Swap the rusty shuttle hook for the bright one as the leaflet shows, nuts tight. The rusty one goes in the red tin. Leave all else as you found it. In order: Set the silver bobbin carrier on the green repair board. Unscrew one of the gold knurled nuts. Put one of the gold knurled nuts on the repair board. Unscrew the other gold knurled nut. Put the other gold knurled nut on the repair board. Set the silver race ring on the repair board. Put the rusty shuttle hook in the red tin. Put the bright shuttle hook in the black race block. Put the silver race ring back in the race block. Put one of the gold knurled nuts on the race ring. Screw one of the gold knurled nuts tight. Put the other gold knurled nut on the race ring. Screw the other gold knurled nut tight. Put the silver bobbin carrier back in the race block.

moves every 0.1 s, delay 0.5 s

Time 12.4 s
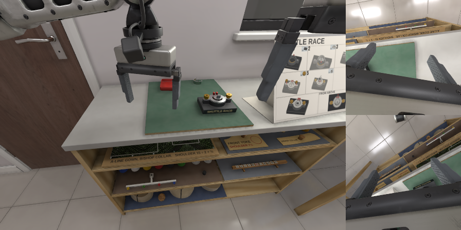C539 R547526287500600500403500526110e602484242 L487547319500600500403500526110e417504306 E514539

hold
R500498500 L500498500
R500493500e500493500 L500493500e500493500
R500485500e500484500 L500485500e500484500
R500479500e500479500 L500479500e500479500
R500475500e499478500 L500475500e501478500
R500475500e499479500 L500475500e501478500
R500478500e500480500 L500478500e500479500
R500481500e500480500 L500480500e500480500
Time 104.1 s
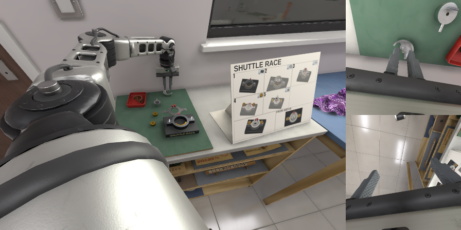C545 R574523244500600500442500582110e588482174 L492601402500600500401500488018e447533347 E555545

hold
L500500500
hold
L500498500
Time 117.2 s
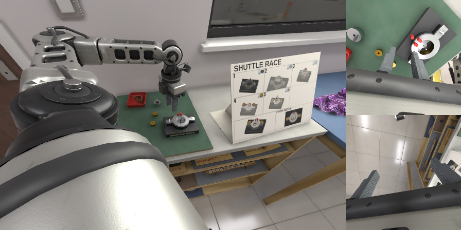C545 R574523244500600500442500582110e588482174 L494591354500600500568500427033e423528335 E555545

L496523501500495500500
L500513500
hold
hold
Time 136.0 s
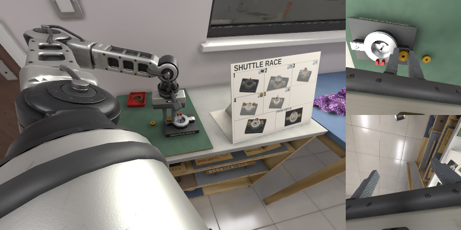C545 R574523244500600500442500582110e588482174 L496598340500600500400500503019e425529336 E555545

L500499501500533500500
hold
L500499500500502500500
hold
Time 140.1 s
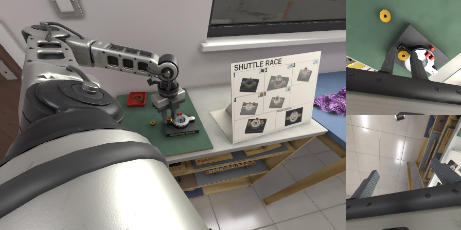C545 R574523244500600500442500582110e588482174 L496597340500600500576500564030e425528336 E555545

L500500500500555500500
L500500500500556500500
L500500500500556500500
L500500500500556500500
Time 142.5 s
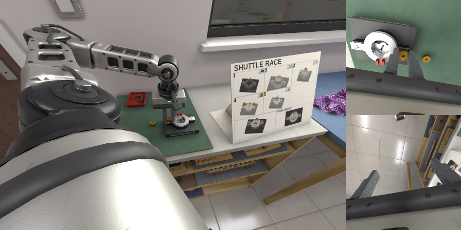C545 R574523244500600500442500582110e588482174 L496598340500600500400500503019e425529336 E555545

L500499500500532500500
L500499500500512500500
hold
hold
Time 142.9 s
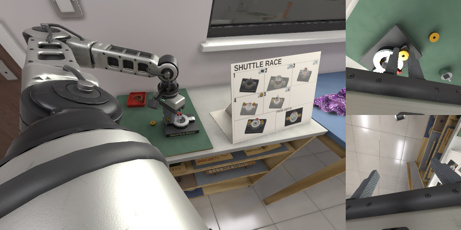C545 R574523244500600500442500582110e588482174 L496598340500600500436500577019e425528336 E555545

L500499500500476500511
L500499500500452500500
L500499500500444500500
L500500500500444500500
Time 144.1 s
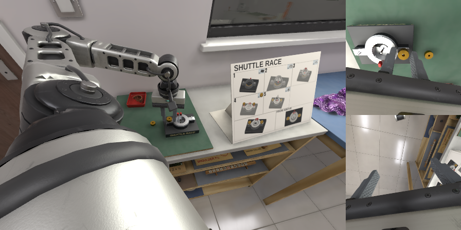C545 R574523244500600500442500582110e588482174 L496598341500600500400500497030e425528336 E555545

L500500500500444500500
L499500500500444500500
L500500500501444500500
L500500500501444500500
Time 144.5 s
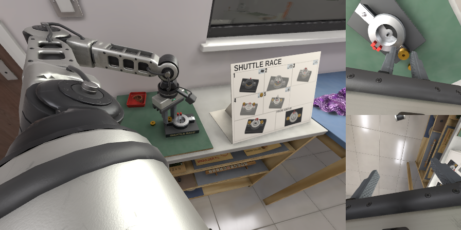C545 R574523244500600500443500582110e588482174 L496598341500600500444500417030e425528336 E555545

L500500500500444500500
L500500500500444500500
L500500500500444500500
L500500500500444500500
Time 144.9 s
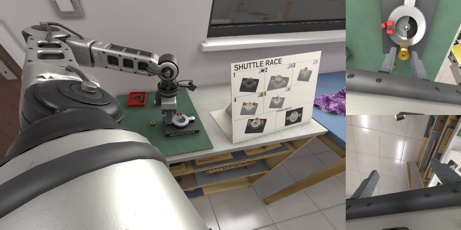C545 R574523244500600500442500582110e588482174 L495597341500600500515500401030e425528336 E555545

L500500500500444500500
Re501500500 L500500500500444500500e499504500
L500500500500444500500
L501500500501444500500
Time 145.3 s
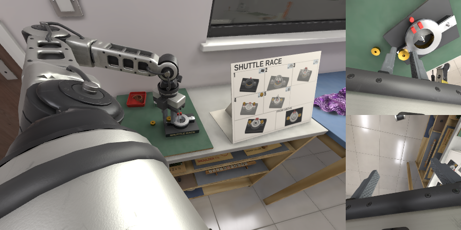C545 R574523244500600500442500582110e588482174 L495597341500600500584500446030e425528336 E555545

L500501499500443500500
L500500500500447500470
L500499500500467500500
L500500500500488500500
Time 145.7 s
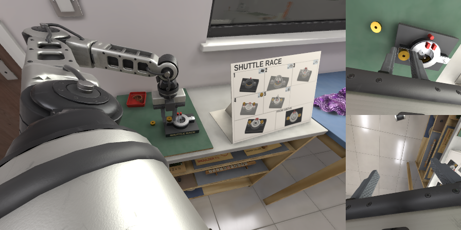C545 R574523244500600500442500582110e588482174 L496597341500600500593500537030e425528336 E555545

hold
hold
L500500500500500500500
hold
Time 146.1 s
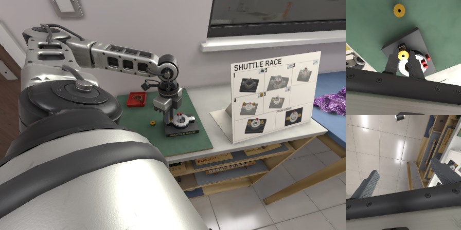C545 R574523244500600500442500582110e588482174 L496598340500600500549500587020e425528336 E555545

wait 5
L500501500500524500500
L500501500500547500500
L500501500500555500500
L500501500500556500500
L500501500500556500500
L500501500500556500500
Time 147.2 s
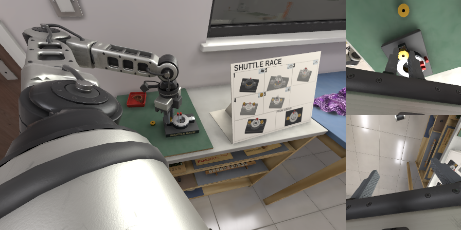C545 R574523244500600500442500582110e588482174 L496598340500600500545500590020e425528336 E555545

L500501500500557500500
L500500500500557500500
L500500500500556501500
L500500500500556500500
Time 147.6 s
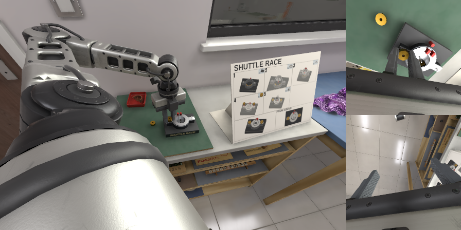C545 R574523244500600500442500582110e588482174 L496598341500600500597500523020e425528336 E555545

L500500500500556500500
L500500500500556500500
L500500500500556500500
L500500500500557500500e499503500
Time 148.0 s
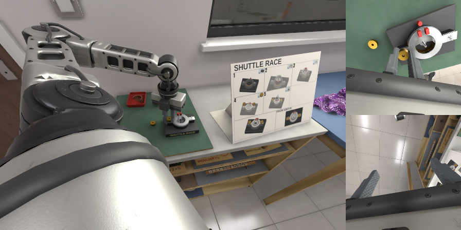C545 R574523244500600500442500582110e588482174 L496598341500600500587500451020e425528336 E555545

L500500500500557500500
L500500500500556500500
L500500500500556500500
L500500500500556500500
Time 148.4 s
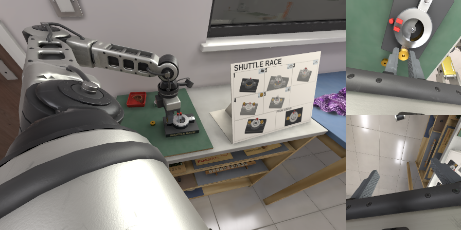C545 R574523244500600500442500582110e588482174 L496598340500600500521500402020e425528336 E555545

L500500500500557500500
L500500501500558500500
L500500500500558500500
L500500500500557500500
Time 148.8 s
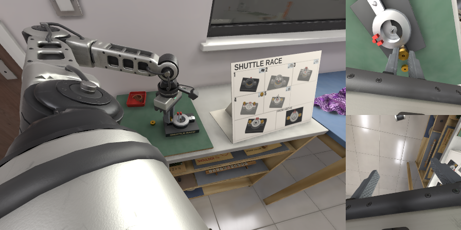C545 R574522244500600500442500582110e588482174 L496597340500600500440500420020e425528336 E555545

L500500500500556500500
L500500500500557500500
L500500500500498500500
hold
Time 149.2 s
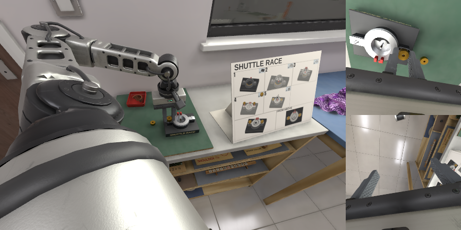C545 R574522244500600500442500582110e588482174 L496597341500600500400500502021e425527336 E555545

hold
hold
hold
L500500500500521500500
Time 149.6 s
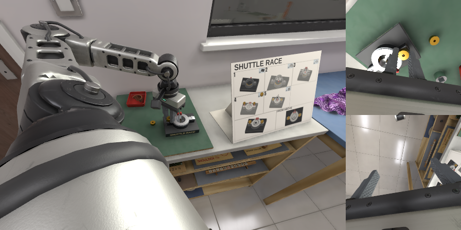C545 R574522244500600500442500582110e588482174 L496597340500600500428500569021e425527336 E555545

L500500500500541500500
L500500500500550500500
L500500500500547500500
L500500500500529500500
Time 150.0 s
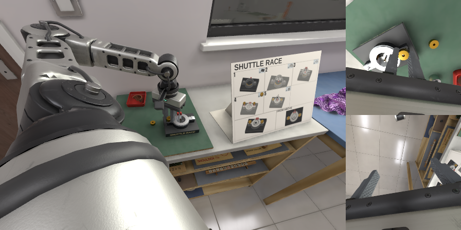C545 R574522244500600500442500582110e588482174 L496597340500600500414500550020e425527336 E555545

hold
hold
hold
L500500500501502500513
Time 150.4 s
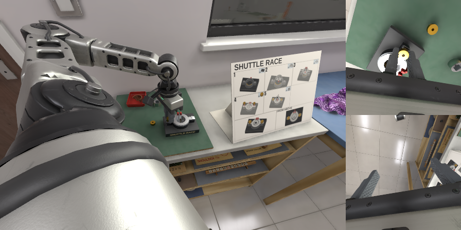C545 R574522244500600500442500582110e588482174 L496597340501600500455500589020e425527336 E555545

L500498500
L499489500500500501500
L498481501500495501500
L495484501500479500500
L492491502500463500500
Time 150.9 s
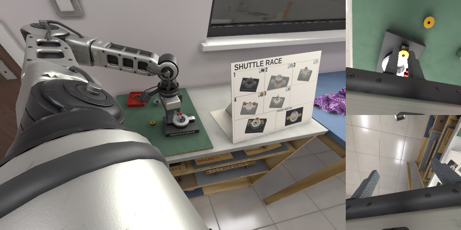C545 R574522244500600500442500582110e588482174 L496597340500600500469500595020e425527336 E555545

L490496503500455500500
L489499503500453500500e491494492
L489500502500453500500e492495492
L490500503500453499500e491493491
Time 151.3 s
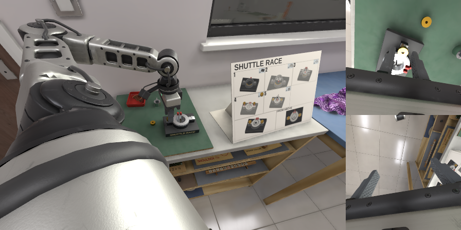C545 R574522244500600500442500582110e588482174 L495592341500600501463499593033e424525335 E555545

L489500503500453500500
L489500503500453500500
L490500503500453500500
L489500502500453500500
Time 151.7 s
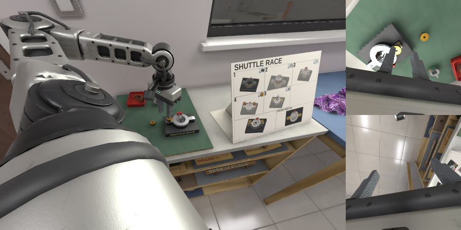C545 R574522244500600500442500582110e588482174 L491590342499600500418499557033e421523332 E555545

L489501503500453500500
L489501503500453500500
L490504503501453500500e493495492
L489508503501454500500e494498493
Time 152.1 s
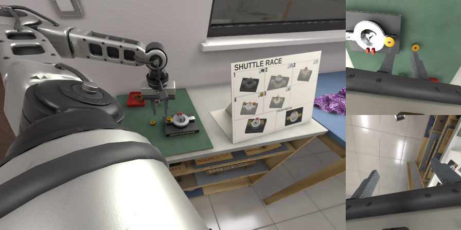C545 R574522244500600500442500582110e588482174 L487590343500600500401500489033e418519329 E555545

L491516503500459500500
L493524502500466500500
L496525501500480500500
L498520500
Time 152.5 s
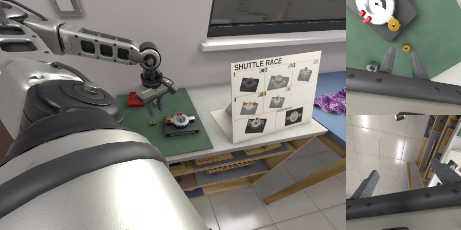C545 R574522244500600500442500582110e588482174 L481591344500600500439500421033e415515324 E555545

L500511500
hold
L500500500
hold
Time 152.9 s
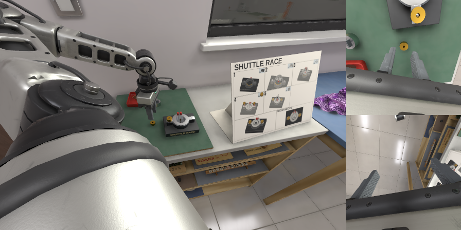C545 R574522244500600500442500582110e588482174 L478597345500600500487500401033e415515324 E555545

L500501500
L500507500500499500500
L500513499
L500514499
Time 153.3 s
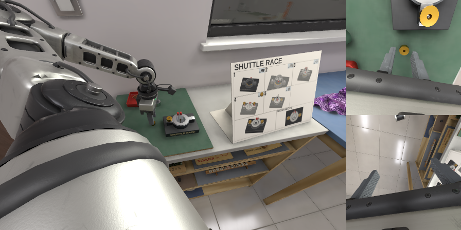C545 R574522244500600500442500582110e588482174 L477603345500600500493500400033e416516326 E555545

L500511500
L500506500
L500502500500500500467
hold
hold
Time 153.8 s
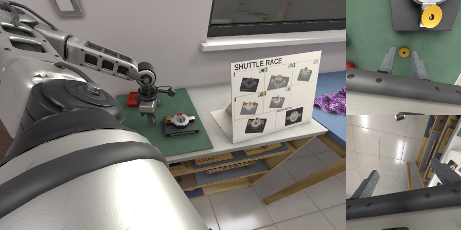C545 R574522244500600500442500582110e588482174 L477606345500600500494500400033e417517327 E555545

hold
L500498500
L500489500
L500479500
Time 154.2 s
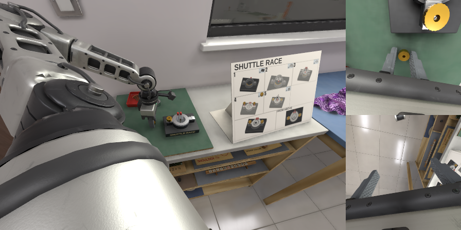C545 R574522244500600500442500582110e588482174 L477609345500600500494500400021e417518328 E555545

L500473500
L501471499500498500500
L507471499500487500500
L513473500500475500500
L519482500500464500500
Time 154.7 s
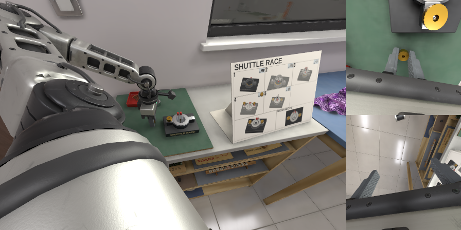C545 R574522244500600500442500582110e588482174 L477606345500600500494500400020e416516326 E555545

L522491500500457500500e510517516
L524497499500454500500
L525499499500453500500
L524501499500453500500
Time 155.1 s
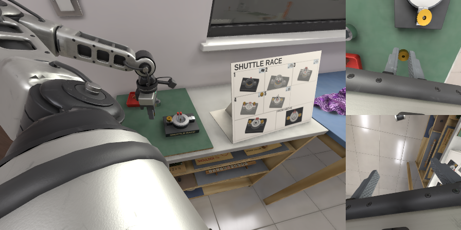C545 R574522244500600500442500582110e588482174 L479595345500600501502501400020e415514324 E555545

L524501500500454499500
L524500500501454499500
L524500499500453500500
L524500499500453500500
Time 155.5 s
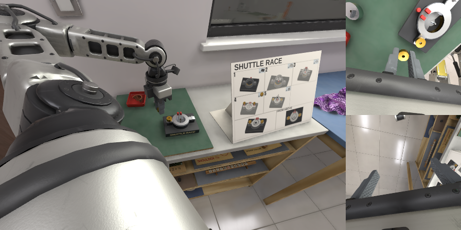C545 R574522244500600500442500582110e588482174 L488589345500600500559500419020e419520330 E555545

L525500500500453500500
L525500500500453500500
L524500499500453500500
L523501499501454500500
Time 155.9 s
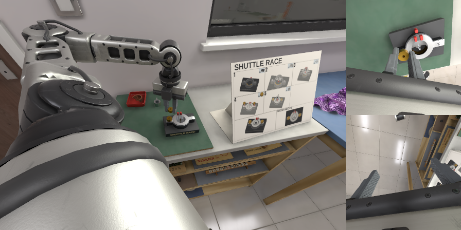C545 R574522244500600500442500582110e588482174 L500589345500600500599500485020e429531339 E555545

L521503499501458499500e522512506
L516508499500470499500e515507504
L509512500500482500500e508506502
L504509500500492500500e503503501
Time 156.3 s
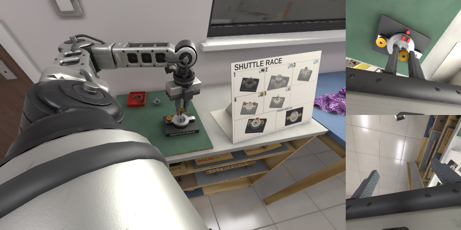C545 R574522244500600500442500582110e588482174 L509589345500600500589500545020e437537343 E555545

hold
hold
L500500500500500500500
hold
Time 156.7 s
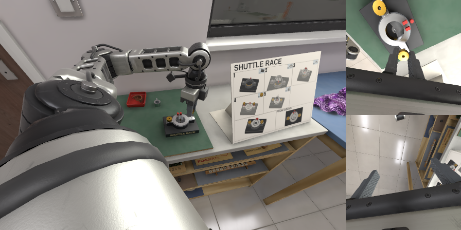C545 R574523244500600500442500582110e588482174 L518592344500600500549500587020e446543346 E555545

L499502500
L499504500
L499506500
L499506500
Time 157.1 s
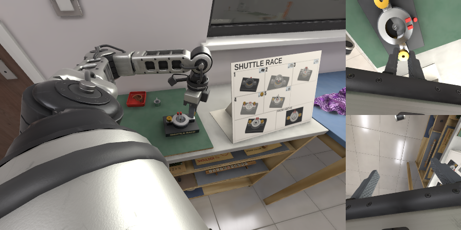C545 R574522244500600500442500582110e588482174 L519593344500600500542500591020e447544346 E555545

L500505500
L500505500
hold
L500501500
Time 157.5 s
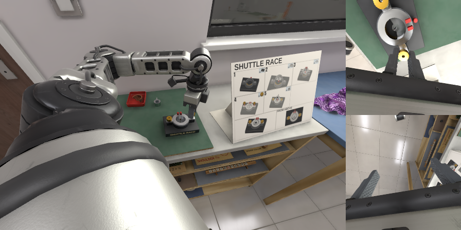C545 R574522244500600500442500582110e588482174 L519595344500600501542500591020e447544346 E555545

hold
hold
L500500499500524500500
L500500499500548500500
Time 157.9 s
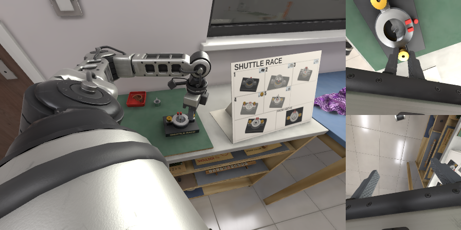C545 R574522244500600500442500582110e588482174 L519597344500600501542499591020e447544346 E555545

L500500499499556500500
L500500500500557501500
L500500500500557501500
L500500499500557500500
L500500499500557500500
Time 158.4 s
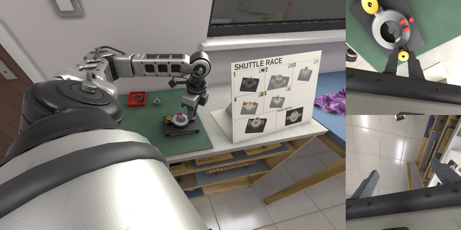C545 R574522244500600500442500582110e588482174 L519597344500600501563499578020e447544346 E555545

L500500499500557501500
L500500499500557501500
L500500500500557501500
L500500500500557501500
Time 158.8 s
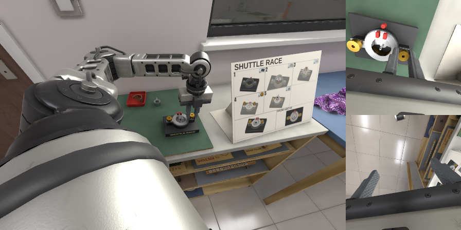C545 R574522244500600500442500582110e588482174 L519597344500600500600500504020e447544346 E555545

L500500500500557500500
L500500500500557500500
L500500500500557501500e500496501
L500500500500557501500
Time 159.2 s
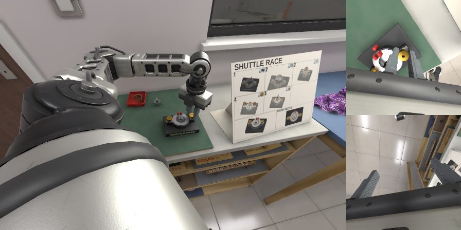C545 R574522244500600500442500582110e588482174 L519597344500600501568500427020e447544346 E555545

L500500500500557500500
L500500500500557500500
L500500500500557500500
L500500500500557500500
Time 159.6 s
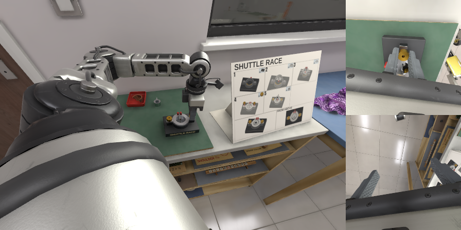C545 R574522244500600500442500582110e588482174 L519597344500600500489500401020e447544346 E555545

L500500500500557501500
L500500500500557501500
L500500500500557500500
L500500500500557501500
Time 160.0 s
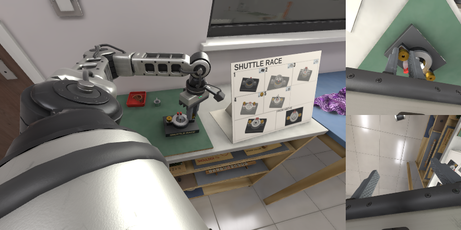C545 R574522244500600500442500582110e588482174 L519597344500600500417500444020e447543346 E555545

L500500500500557501500
L500500500500557501500
L500500500500553501500
L500500500500533500500
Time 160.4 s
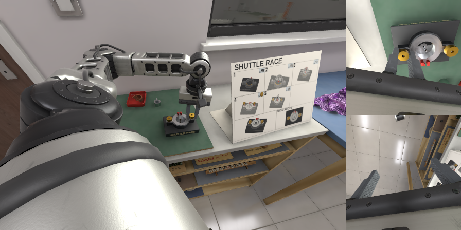C545 R574522244500600500442500582110e588482174 L519597344500600500407500536020e446543346 E555545

L500500500500512500500
hold
hold
L500500500500477500510
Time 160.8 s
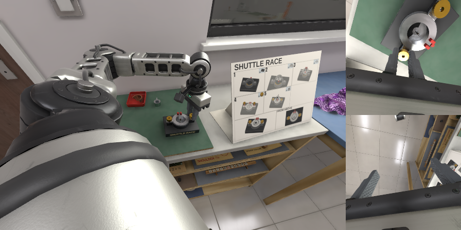C545 R574522244500600500442500582110e588482174 L519597344500600500465500594020e447543346 E555545

L500500500500454500500e499498500
L500500500500445500500
L500500500500444500500
L500500500500444500500
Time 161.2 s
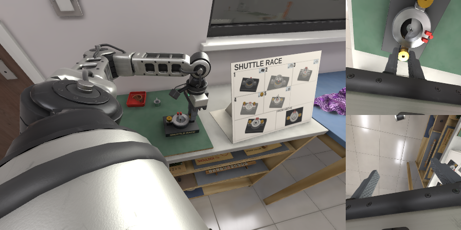C545 R574522244500600500442500582110e588482174 L519597344500600500475500597020e447543346 E555545

L500500500500445500500
L500500500500445500500
L500500500500444500500
L500500500501444500500
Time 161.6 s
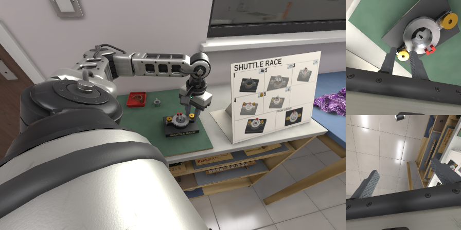C545 R574523244500600500442500582110e588482174 L519598344500600500421500561030e447543346 E555545

L500500500501445500500
L500500500500445499500e498498500
L500500500500444499500
L500499500500444500500
